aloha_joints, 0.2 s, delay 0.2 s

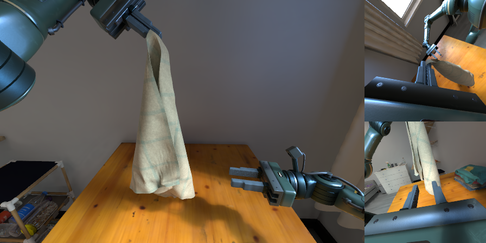R joints 47 68 -57 109 -14 43 -93, 443 -142 955, 18 98 0, 98 -18 0, 34. L joints 125 5 -82 12 -29 116 -121, 496 59 1295, -23 -79 -57, -36 62 -70, 2. Torso joints 279. Base. Head 0 22. Camera 122 0 1245, 93 0 -38, 0 -100 0
[2.187, 0.090, -1.438, 0.207, -0.498, 2.019, -2.109, 0.02, 0.825, 1.186, -0.998, 1.898, -0.242, 0.754, -1.631, 0.31, 0.279, 0.000, 0.000, 0.000, -0.002, 0.384]

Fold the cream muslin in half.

[2.187, 0.093, -1.437, 0.212, -0.498, 2.018, -2.108, 0.03, 0.839, 1.150, -1.016, 1.943, -0.282, 0.687, -1.600, 0.26, 0.279, 0.000, 0.000, 0.000, -0.002, 0.385]
